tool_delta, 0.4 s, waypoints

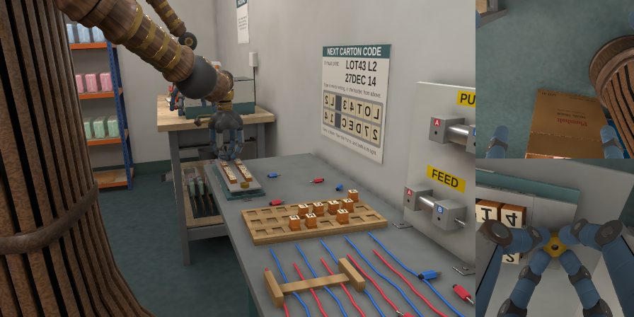R -59 397 1332, 0 100 0, 38 0 93, 22, tips 0 -21 178, 21 -1 178, 0 21 178, -20 0 178. L -213 248 1605, 0 100 0, 93 0 -37, 195, tips 0 110 179, 110 0 179, 0 -110 179, -110 0 179. Base. Camera 1271, -1 30 96, 100 5 0

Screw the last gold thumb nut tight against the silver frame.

R501501500500501592486t500505497i489503494m500490495r510501495 L500500500 B500500500
